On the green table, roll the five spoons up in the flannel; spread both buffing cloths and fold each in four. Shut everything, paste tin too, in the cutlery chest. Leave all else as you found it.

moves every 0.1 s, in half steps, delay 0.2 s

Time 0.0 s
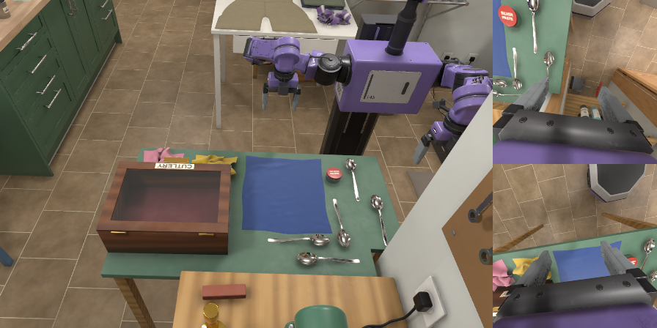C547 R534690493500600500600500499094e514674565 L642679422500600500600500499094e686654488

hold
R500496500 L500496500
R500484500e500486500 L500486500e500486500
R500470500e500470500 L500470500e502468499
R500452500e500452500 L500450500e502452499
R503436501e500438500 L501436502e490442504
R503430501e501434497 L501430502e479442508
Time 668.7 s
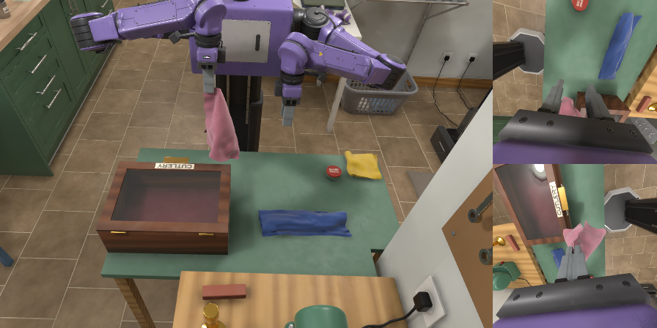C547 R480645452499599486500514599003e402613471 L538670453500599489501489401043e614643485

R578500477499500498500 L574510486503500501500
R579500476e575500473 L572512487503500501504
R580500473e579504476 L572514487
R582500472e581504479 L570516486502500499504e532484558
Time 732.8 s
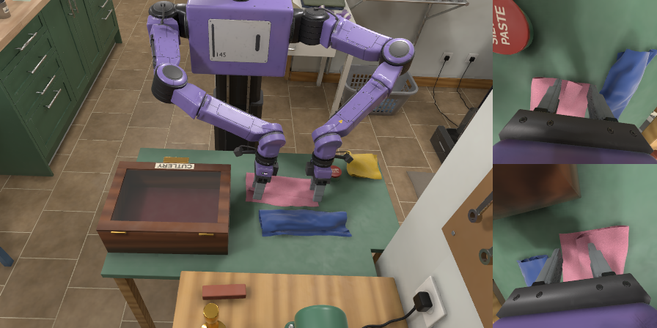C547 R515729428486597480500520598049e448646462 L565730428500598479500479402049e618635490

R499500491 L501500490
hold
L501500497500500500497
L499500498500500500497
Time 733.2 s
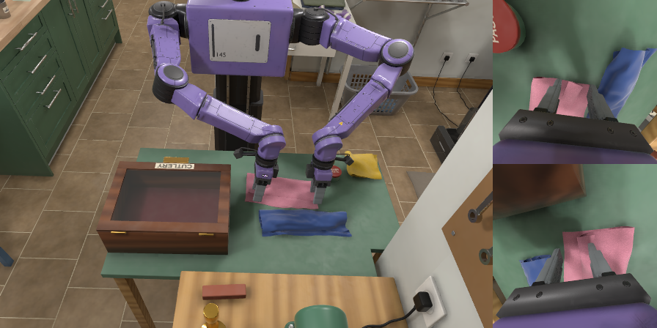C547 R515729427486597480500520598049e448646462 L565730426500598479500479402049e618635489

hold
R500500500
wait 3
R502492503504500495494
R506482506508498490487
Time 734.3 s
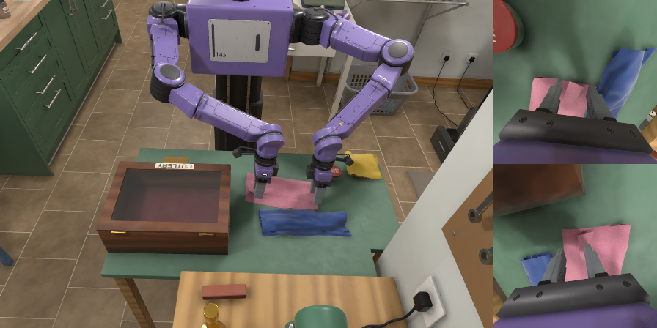C547 R517726428493599485501515599030e445645461 L565730426500598479500479402046e617635488

R572498542518506465500e494530506
R578500540515506464500e498534508
R579504535513508465500e506536510
R576508530512508466496
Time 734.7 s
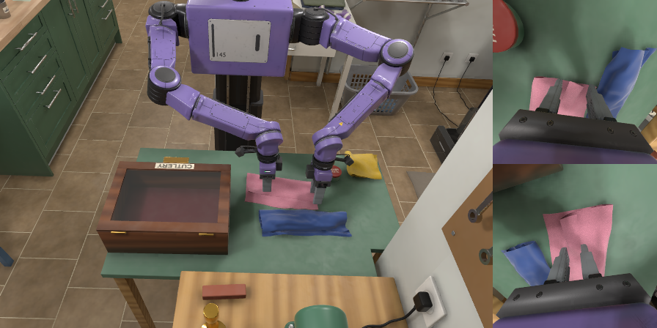C547 R527726434511599494505505600024e444649462 L565730426500598479500479402046e617635488

R570514524509508470500
R563516521507506474500
R552516514505506478500
R540516510504504483500
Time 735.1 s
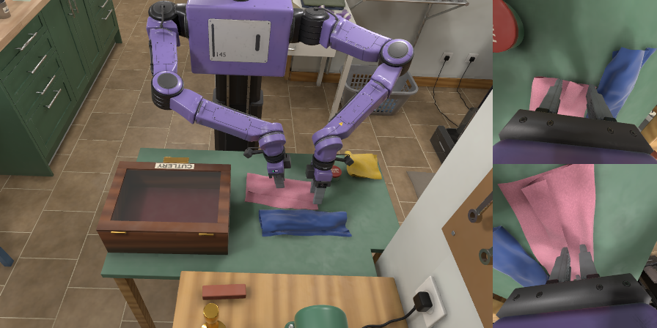C547 R538727439527596499509498600020e446654464 L565730426500598479500479402046e617634488

hold
hold
hold
hold
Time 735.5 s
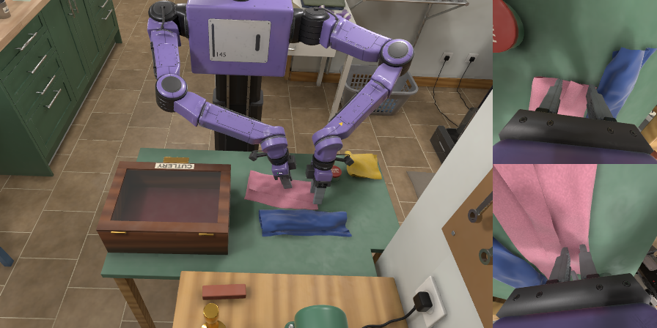C547 R543729440534594500511496599020e448656465 L565730426500598479500479402046e617634488

R500500500
R502502499
hold
R503504501
R501504502
R501506502
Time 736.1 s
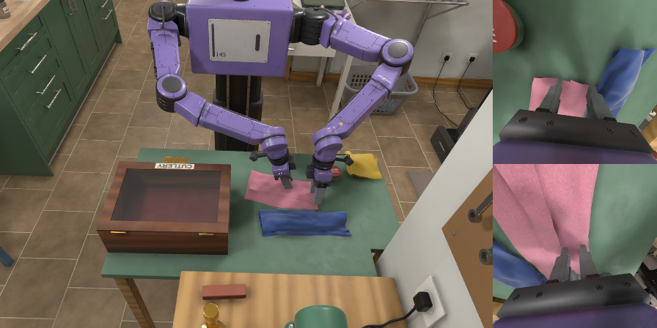C547 R544730440534594500511496599020e448657465 L565730426500598479500479402046e617634488

R500506500
R502506499
R502506499
hold
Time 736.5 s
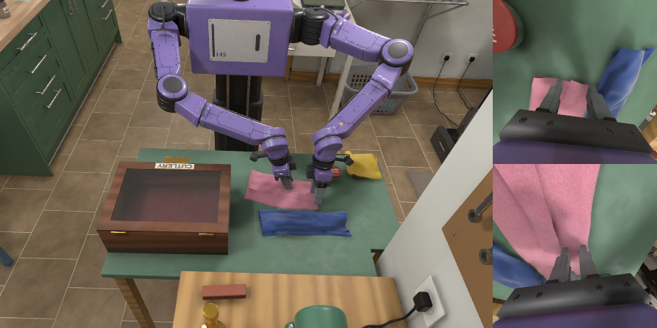C547 R544730440534594500511496599020e448657465 L565730426500598479500479402046e617634488

L500500500
R500504500
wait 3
L499500498500506500500
L498502497500512500497
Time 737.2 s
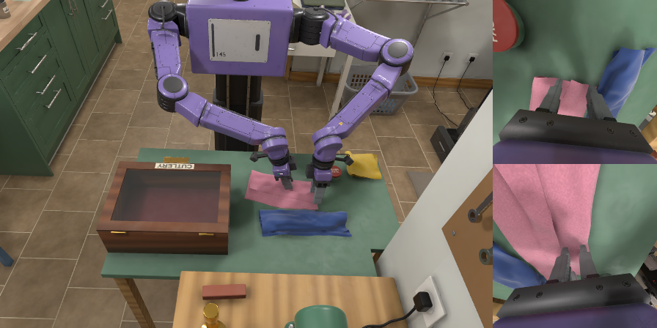C547 R544730440534594500511496599020e448657465 L565730426500598479500479402046e617634488

L496502493500522500500
L495502492500528500500e500504500
L494502487499524498500e500506500
L496500486497518499495
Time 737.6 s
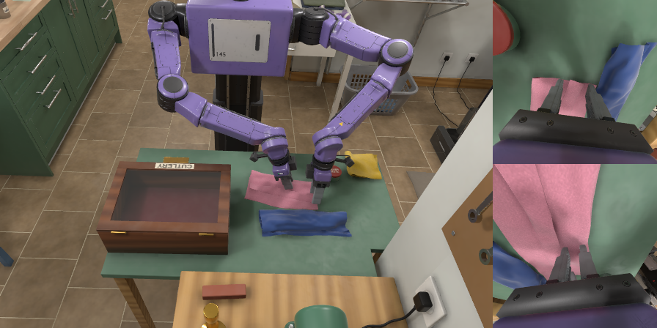C547 R544730440534594500511496599020e448657465 L564730425498598479491479403043e617635488

L498500485
L499498487496506500500
L498496489496502500500
hold
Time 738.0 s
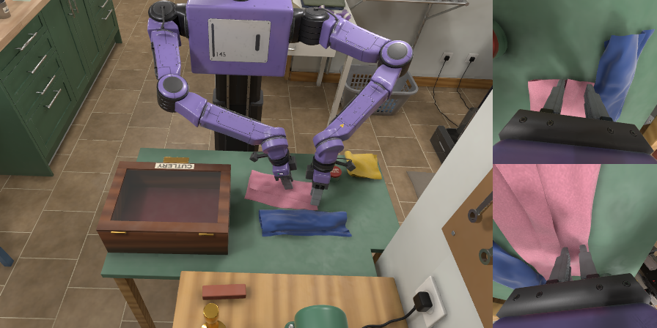C547 R544730440534594500511496599020e448657465 L564730423496597478483478404039e617635488

L500496496
L501498497498500501497
hold
hold
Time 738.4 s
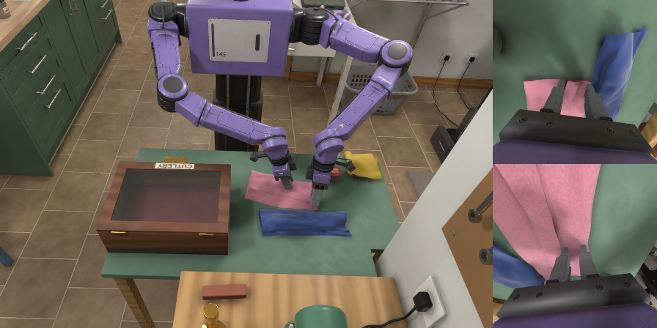C547 R544730440534594500511496599020e448657465 L564729422496597476483476404035e617635488

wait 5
L502502499
hold
hold
hold
L499498498497500499500
L500496496494500502500
L497492492488498503500
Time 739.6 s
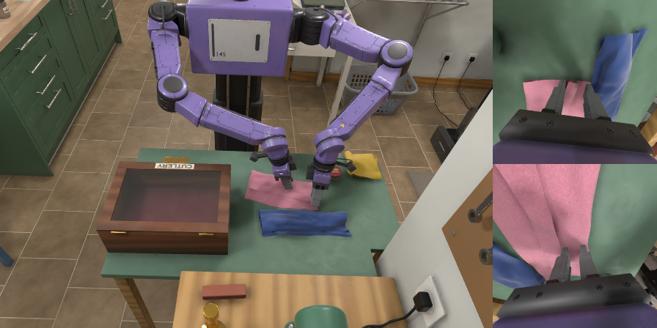C547 R544730440534594500511496599020e448657465 L564729422496597476483476405036e617635488

L498490489483498504500
L497490488479498504500
L498490485477500505500
L498492485477500505500
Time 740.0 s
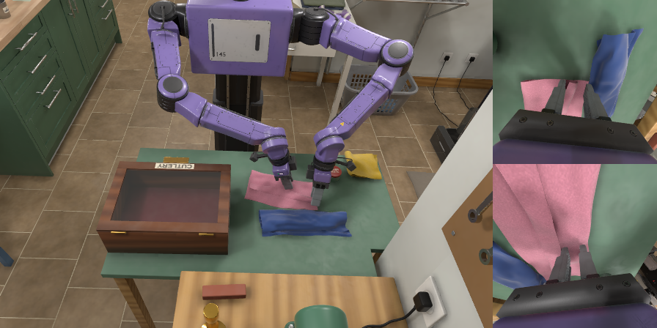C547 R544730440534594500511496599020e448657465 L564728421495595470484469406036e619635490

L496492483476500503500
L496494483476500503500
L496496483476500503503
L497498481477500505500
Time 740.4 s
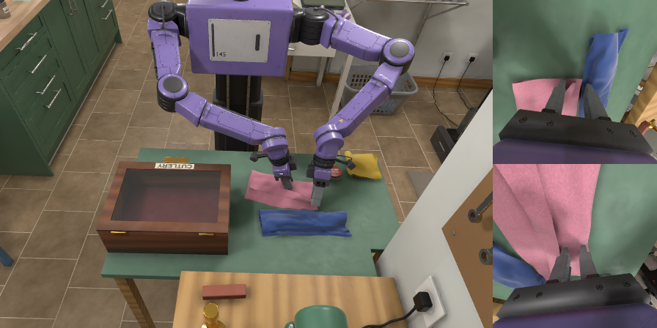C547 R544730440534594500511496599020e448657465 L563727418493590458485457411036e620636493

L495498482477500505504
L495498482479500504500
L496500483482500505500
L498502485485500502500
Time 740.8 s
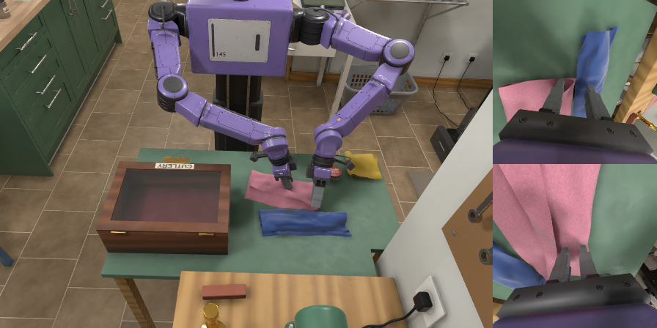C547 R544730440534594500511496599020e448657465 L563726415491584447486446417041e621638494

L499502487489500502500
L499502491
L500500493496500500500
hold
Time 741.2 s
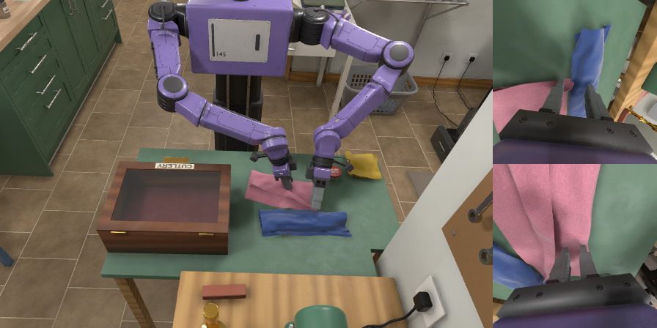C547 R544730440534594500511496599020e448657465 L562726413490580441487440421041e621640494

hold
L500500500
hold
hold
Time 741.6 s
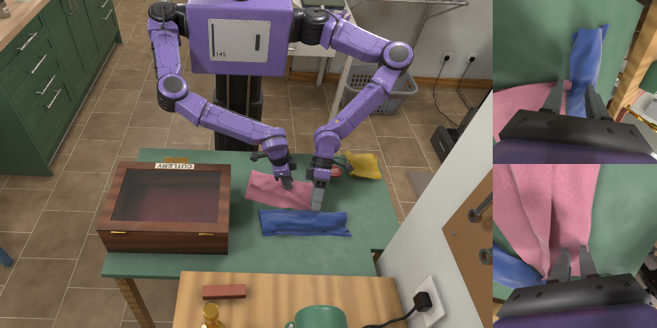C547 R544730440534594500511496599020e448657465 L562726413490579439487438422041e621640494

hold
L500504500
L500506500
hold
L500506500
L500506500
L502508499
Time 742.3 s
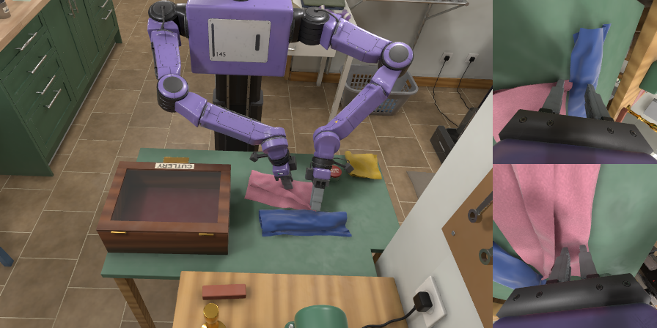C547 R544730440534594500511496599020e448657465 L562727413490579439487438422041e621640494

L502508499
hold
R502506499 L502506499
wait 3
R496500498498502501490
R492494495495504503490
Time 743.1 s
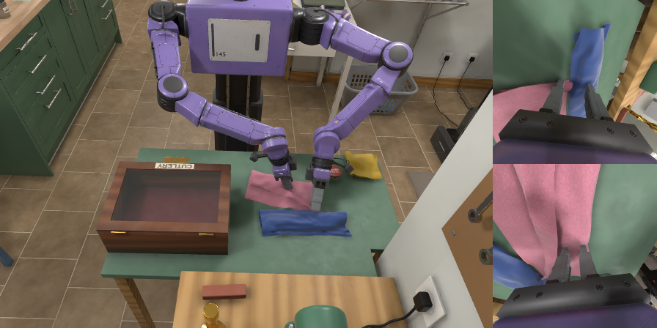C547 R544730440534594500511496599020e449657465 L562727413490579439487438422040e621640494

R486494490490504506490
R485492484487506509495 L500504500
R483496473485506507496
R484500463485506507495
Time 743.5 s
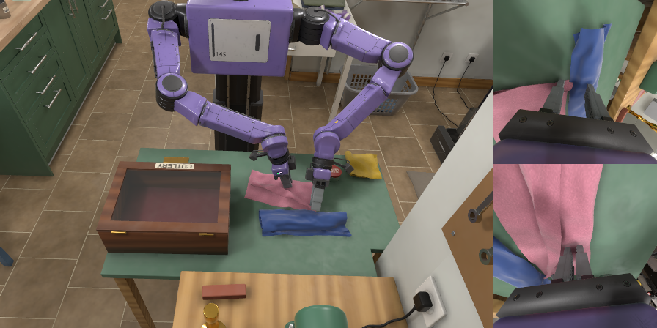C547 R542730439531595495513501599001e448655464 L562727413490579439487438422040e621640494

R485500458485506507500
R484502456484504508500e504494500
R484502453485506510500e510496501
R485502450487506509500e513498501
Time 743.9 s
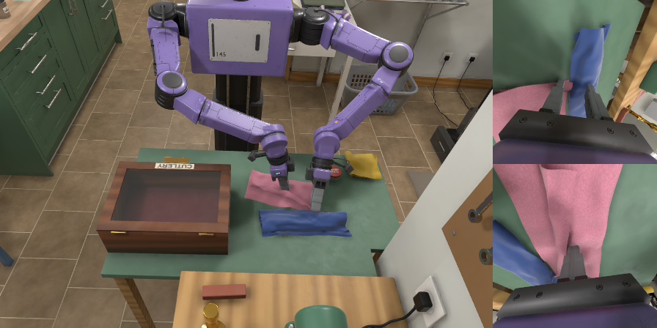C547 R540730433527595486516510598000e448652464 L562727413490579439487438422040e621640494

R488500451487506509500e517496501
R488500451487506509500
R489500460488506510500
R485500469488506510500
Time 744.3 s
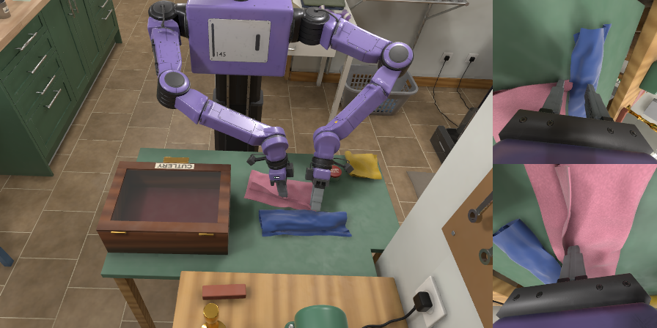C547 R538730425522595478518518597000e450652464 L562727413490579439487438422040e621640494

R479502482490506511500
R474502493491506513500
R468502502494506516500
R461502506494506516500
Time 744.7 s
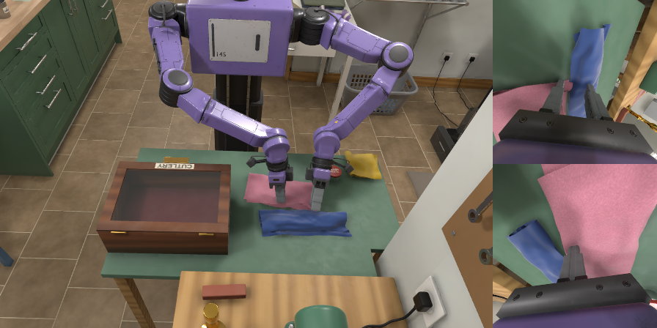C547 R535730422516595472520524595000e452650464 L562727413490579439487438422040e621640494

R455502512494506516500e484492494
R454502513494506516500
R453502511494506516500
R455502512495504515500
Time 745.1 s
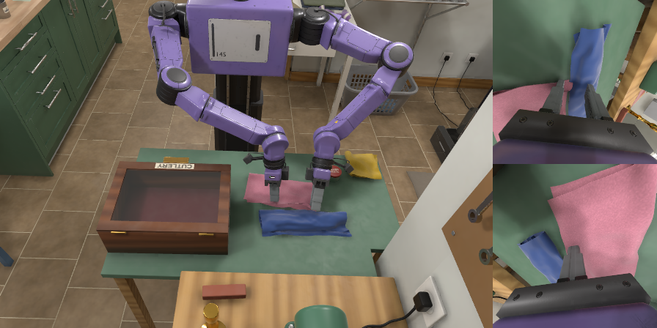C547 R528730423507595468521530593000e449649463 L562727413490579439487438422040e621640494

R457502511497504514500
R458502512499504513500
R460500511499504510500
R460500511501502509500e478494495
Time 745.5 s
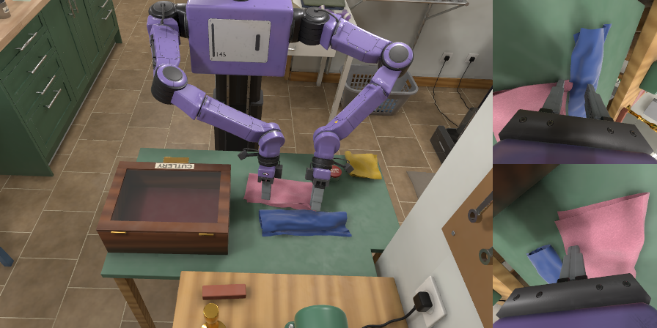C547 R521730425499594466521534592000e447646462 L562727413490579439487438422040e621640494

R460502511501502509500
R460500511501502509500
R460500511501504509500
R459500510501504509500
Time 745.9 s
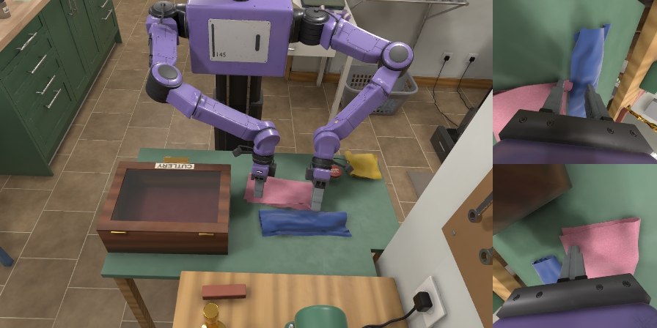C547 R515730427494594466520535592000e443645461 L562727413490579439487438422040e621640494

R459500510499504510500
R459500510496504509500e482490497
R462498508495504510500e483496499
R467500507496504509500e486498500
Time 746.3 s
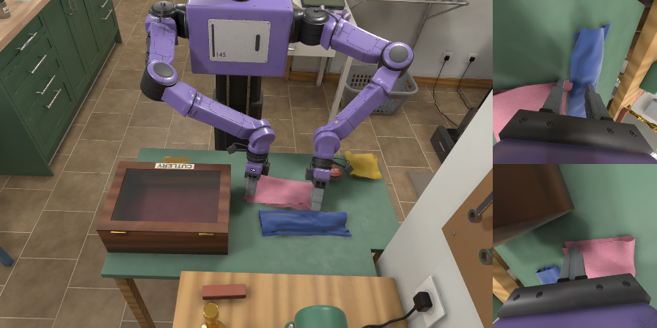C547 R509730428489593465521536591000e440643460 L562727413490579439487438422040e621640494

R473500506498504508500e494492499
R479500504497502507500e494492499
hold
R494500502
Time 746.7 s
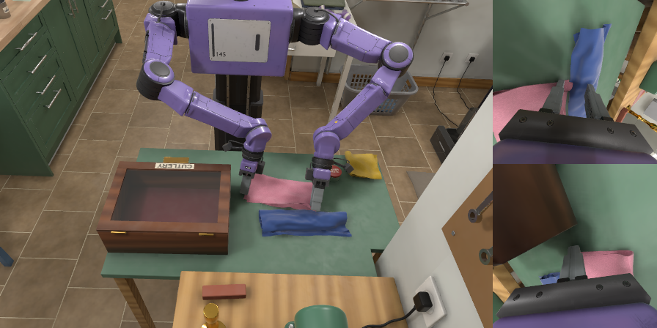C547 R504730429484592464521539590000e438642460 L562727413490579439487438422040e621640494

hold
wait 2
R500492500 L500500500
R499480503 L500496500
R500466507 L496492505
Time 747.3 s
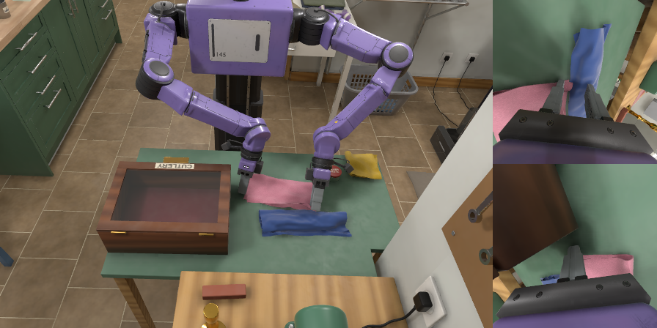C547 R503730430483591463520540589000e438641460 L562727413490579439487438422040e621640494

R501456513503500501500 L490486511503500501500
R499450524504496500500e482472497 L475484521504500500500
R496448531506494498500 L463484528504498500500
R493450538508492497500 L449490528504498500500
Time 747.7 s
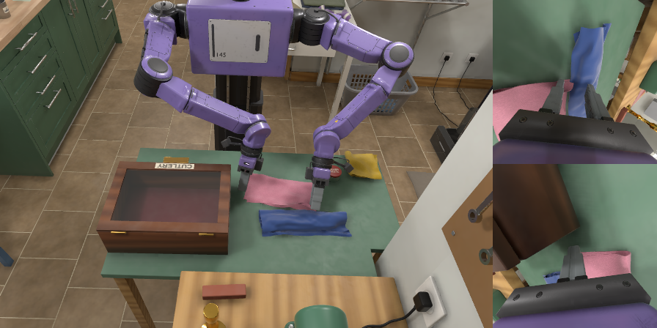C547 R503725431483592464520539590000e437637460 L561726414490579440487439422041e621639495

R490450540508492497500 L446494523504498500500
R486454542510490496500 L448502514504498500500
R482454542510490496500 L452508510502498499500
R477456543511490498500e456478505 L460512504500496500500
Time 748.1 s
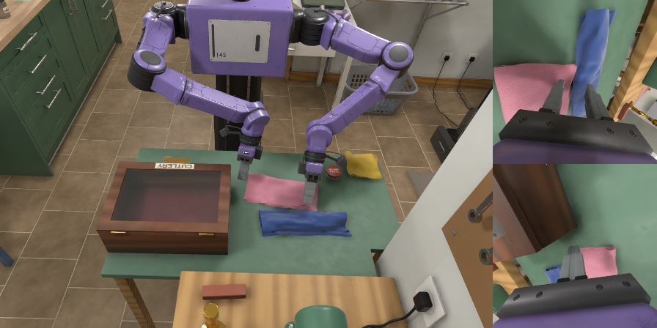C547 R502717437486593466517536592000e432632460 L554724418490581442488441420041e619640492

R476458544511490498500e457476506 L470512498
R471462544511490498500e450480508 L480510487498498501500
R469464544511490498500 L488510477496500500500
R466466543511492498500 L493508471496500500500
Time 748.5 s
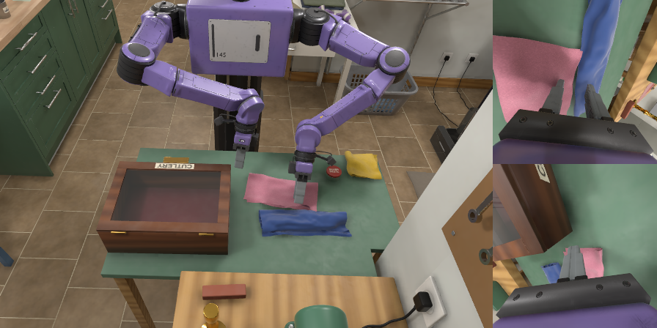C547 R499710443490595471512530594000e425628461 L548726418492581442489441420041e616641487

R462466541510492496500 L497504473497500499503
R459466540510492496500 L503492482506500498500
R455468541510490496500 L508484495515500498503
R456472535507492496500e438490523 L511478502524500497500e498476494
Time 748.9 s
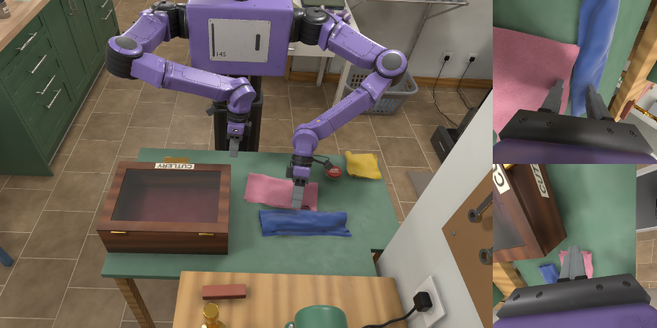C547 R493704450493597475508525596000e416624463 L547727414492580441489440421044e614641485

R458478531507492496500e441496523 L515482509531500497503e498476494
R464484525505494497500e447498522 L517488515536500496500
R466486521506496498500e458498520 L519496519539500494503
R470490517503496498500 L522502527542500495500
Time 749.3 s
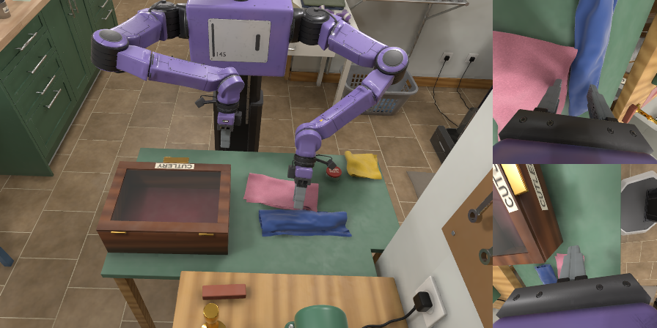C547 R486700456497598479504521598000e407623466 L549724414493587451488451414050e614637484

R474490514503496498500 L523506533543500494503
R476492511503496498500 L526506540543500494500
R479492511 L526506545542500495503
R484494508503498498500 L527506547539502494500
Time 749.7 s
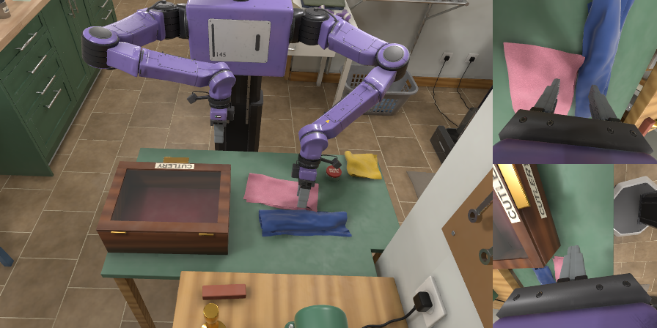C547 R482698458498598481502519598000e401623469 L552724419496596472487471405056e612634482

R487496506 L526508545536500496500
R493498504503498498500 L523508540530500495500
R495500503 L518506531524500497500
hold
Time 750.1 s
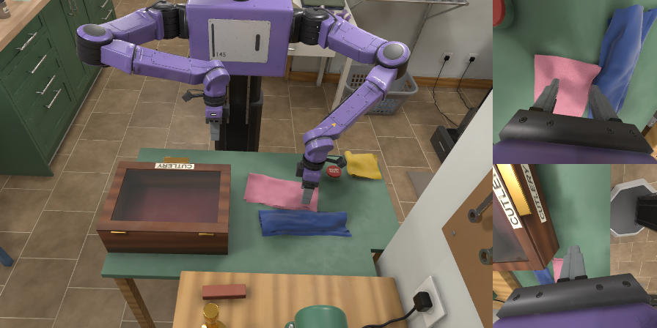C547 R479697460500598482501518598000e398622471 L556725426498600492486492401059e612633482

L505502511
hold
R500500500 L501500502
hold
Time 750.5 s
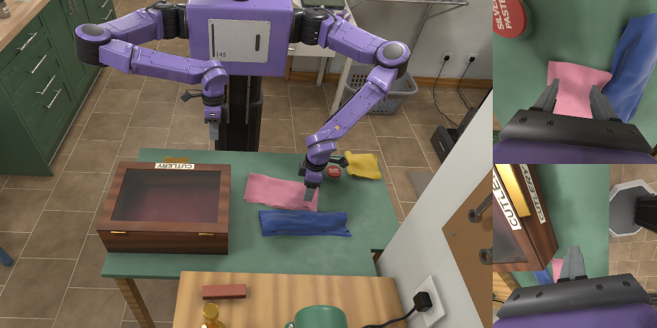C547 R479697460500599483500517599000e397623472 L558726429499600500486500401059e612633481

hold
L500504500
L500510500
L501518502
L500522500
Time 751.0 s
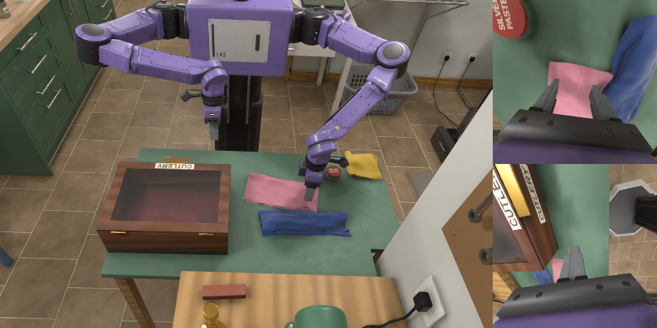C547 R479697460500599483500517599000e397623472 L558727429500600500486500401059e611633481

L500522500
L500518500499500498500e495516496
Le500508500
hold
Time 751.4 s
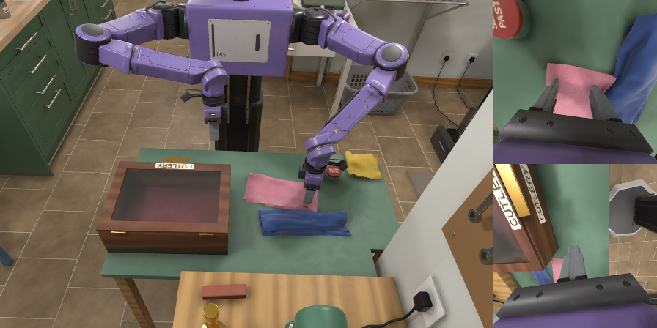C547 R479697460500599483500517599000e397623472 L558730429500600500486500401059e611634481

hold
L500500500
hold
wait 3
L500502500
